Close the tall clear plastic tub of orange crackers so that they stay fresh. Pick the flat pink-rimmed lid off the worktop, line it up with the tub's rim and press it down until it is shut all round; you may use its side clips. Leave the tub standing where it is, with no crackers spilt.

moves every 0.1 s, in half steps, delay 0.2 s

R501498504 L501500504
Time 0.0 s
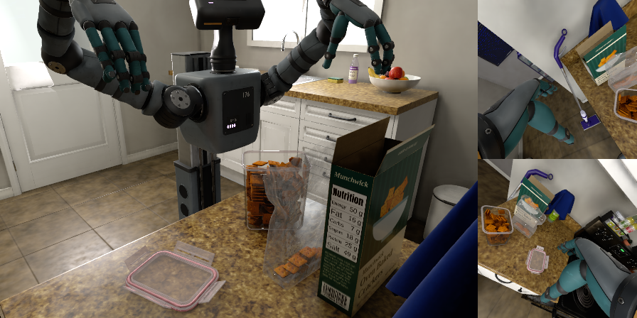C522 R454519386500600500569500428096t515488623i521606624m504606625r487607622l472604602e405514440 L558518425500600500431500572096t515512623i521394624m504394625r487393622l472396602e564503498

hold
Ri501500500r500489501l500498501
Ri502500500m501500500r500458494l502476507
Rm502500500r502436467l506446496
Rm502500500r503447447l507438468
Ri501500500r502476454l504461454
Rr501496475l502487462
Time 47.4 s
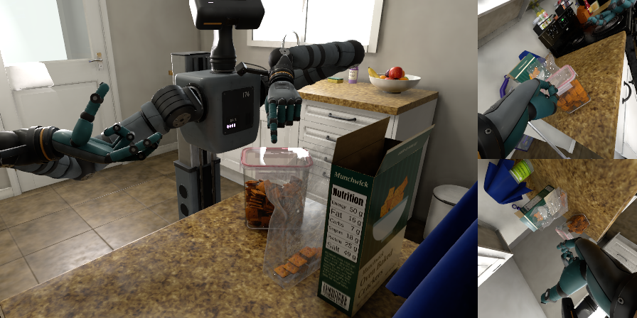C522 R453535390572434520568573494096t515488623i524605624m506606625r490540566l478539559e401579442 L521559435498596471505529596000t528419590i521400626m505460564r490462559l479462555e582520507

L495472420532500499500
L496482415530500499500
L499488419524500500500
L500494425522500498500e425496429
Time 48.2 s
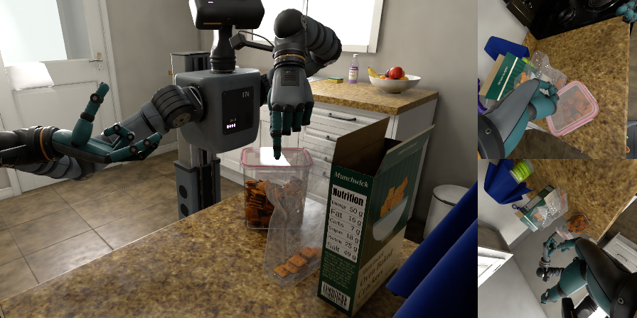C522 R453535390572434520568573494096t515488623i524605624m506606625r490540566l478539559e401579442 L520551406500599514506486599000t528419590i521400626m505460564r490462559l479462555e557514480

R501498504 L502532500502498500500
L504526513
L503516516
L500508512500500500500
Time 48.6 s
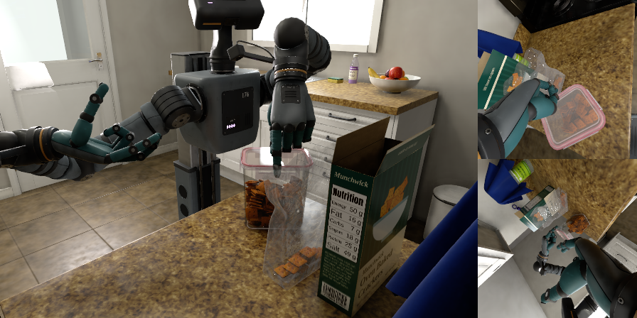C522 R453535389572434520568573494096t515488623i524605624m506606625r490540566l478539559e401579442 L520558400501597523505477597000t528419590i521400626m505460564r490462559l479462555e549518473

L499492508
L500462500
L499450496
L498470498
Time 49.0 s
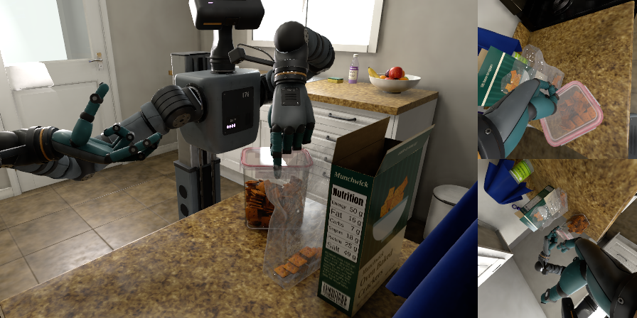C522 R453535389572434520568573494096t515488623i524605624m506606625r490540566l478539559e401579442 L520557402501597523505477597000t528419590i521400626m505460564r490462559l479462555e551518474

hold
L501498504
hold
hold
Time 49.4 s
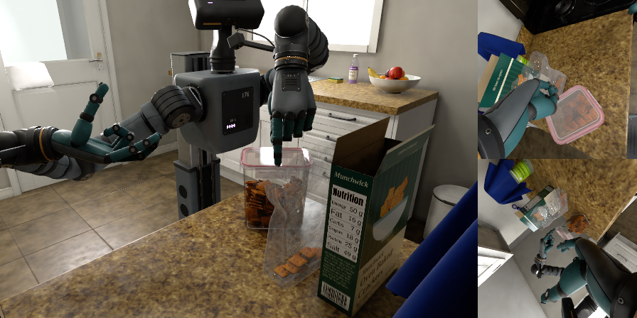C522 R453535389572434520568573494096t515488623i524605624m506606625r490540566l478539559e401579442 L520552401501597523505477597000t528419590i521400626m505460564r490462559l479462555e547516473

hold
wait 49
L505494515498502500500t496520519i501520500m500501524r500499505l500499504
L511484527498504502500t490562534i501515500m501467558
L520472545497506507500t492572532i502505499m501457556l500499504
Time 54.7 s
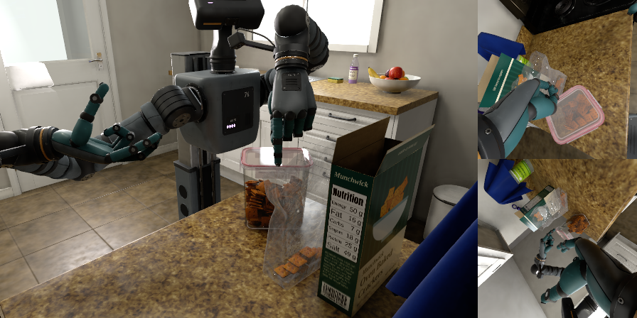C522 R453535390572434520568573494096t515488623i524605624m506606625r490540566l478539559e401579442 L520552401501597523505477597000t528419590i521400626m505460564r490462559l479462555e547516473

L524462561495508509500t491564517i502489499m501446536e554480546
L529456566497508507500t495542503i502483500m501466509r500499503
L531456564499506504500t496525499i501486500m500473502
L531460550502498498500t499514498m500483500r500499502
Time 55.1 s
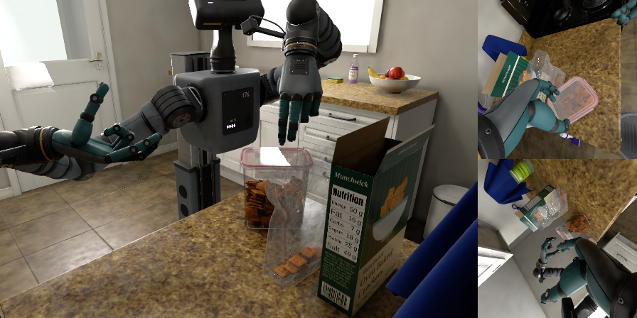C522 R453535389572434520568573494096t515488623i524605624m506606625r490540566l478539559e401579442 L523546409498598520511480597054t519486625i523411625m506422624r490461564l478461559e557513481

L528464536505492493500t499507498i500496499
L520476523505490493500
L514486514503492493500
L509492507
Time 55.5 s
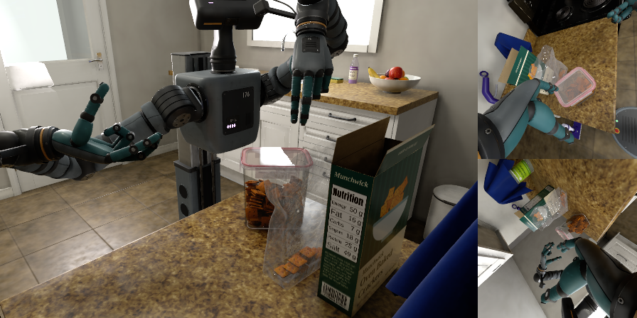C522 R453535390572434520568573494096t515488623i524605624m506606625r490540566l478539559e401579442 L530537420499598521510479597096t515511623i524397625m506395626r490460566l478461559e563509489

hold
hold
hold
hold
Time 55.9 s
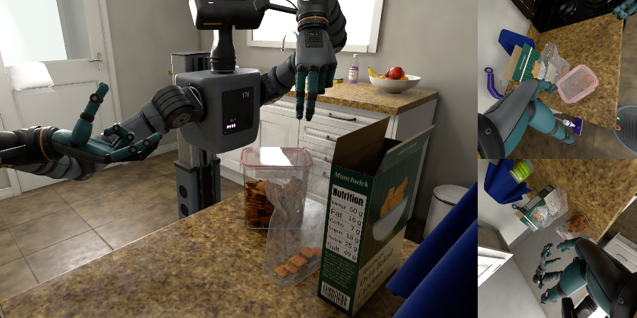C522 R453535389572434520568573494096t515488623i524605624m506606625r490540566l478539559e401579442 L532535421501598522506478597096t515512623i524394624m506394626r490460566l478461559e562508489

hold
hold
hold
hold
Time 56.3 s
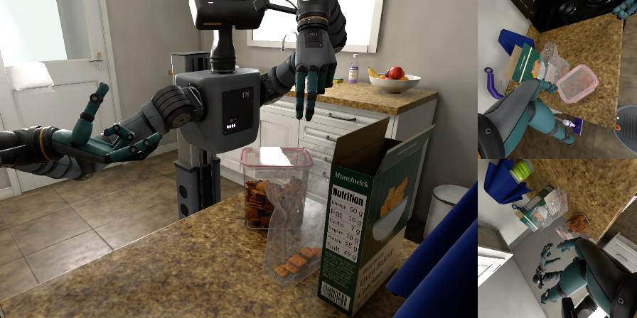C522 R453535390572434520568573494096t515488623i524605624m506606625r490540566l478539559e401579442 L532535421501598522506478597096t515512623i524394624m506394626r490460566l478461559e562508489

hold
hold
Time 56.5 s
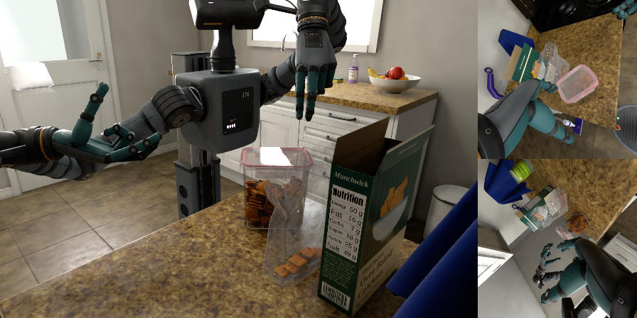C522 R453535390572434520568573494096t515488623i524605624m506606625r490540566l478539559e401579442 L532535421501598522506478597096t515512623i524394624m506394626r490460566l478461559e562508489

hold
hold
hold
hold
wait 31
done
